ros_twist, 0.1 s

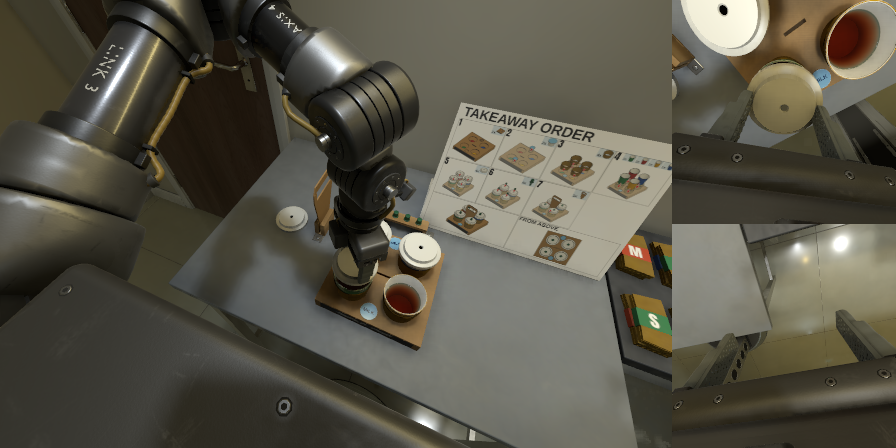R 339 -506 1060, 0 0 -100, 0 -100 0, 110. L 363 93 947, 0 0 -100, -74 -67 0, 68. Base. Head 23 53. Camera 119 29 1379, 56 24 -80, 39 -92 0

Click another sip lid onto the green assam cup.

right_twist: {linear: {x: 0.000, y: 0.000, z: 0.000}, angular: {x: 0.00, y: 0.00, z: 0.00}}
right_gripper: {position: 0.110}
left_twist: {linear: {x: 0.000, y: -0.003, z: -0.092}, angular: {x: 0.00, y: 0.00, z: 0.00}}
left_gripper: {position: 0.060}
cmd_vel: {linear: {x: 0.000, y: 0.000}, angular: {z: 0.00}}
head: {pan: 0.00, tilt: 0.00}
